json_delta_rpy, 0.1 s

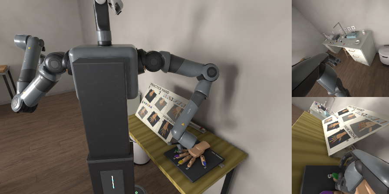R 13 -385 25, 15 -3 -99, 97 -19 15, 7, tips 17 31 104, 26 66 109, 6 44 75, -13 40 67. L 373 453 439, 0 0 -100, -100 0 0, 96, tips 17 13 122, 29 -106 123, 6 -107 125, -18 -107 121. Base. Camera -716 -106 716, 91 -9 -42, -10 -99 0

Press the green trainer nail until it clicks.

{"right": {"position": {"x": -0.2, "y": -0.3, "z": 4.0}, "grip": 0.22, "thumb": {"thumb_x": 0.1, "thumb_y": -1.3, "thumb_z": 0.5}}}
